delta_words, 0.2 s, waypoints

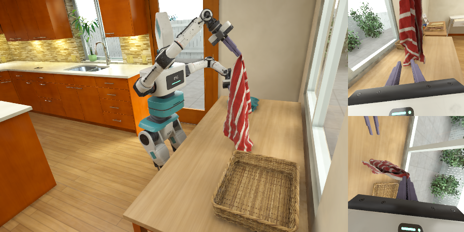R 329 206 1181, 65 75 -14, 69 -65 -30, 2. L 393 533 1402, 3 38 -93, -100 0 -3, 33. Base. Camera 1558, -3 42 91, 100 8 0

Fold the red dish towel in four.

R left 6 away 2 tipnear 6 ccw 5 tipleft 3 close 2 L away 1 tipaway 0 B500500500
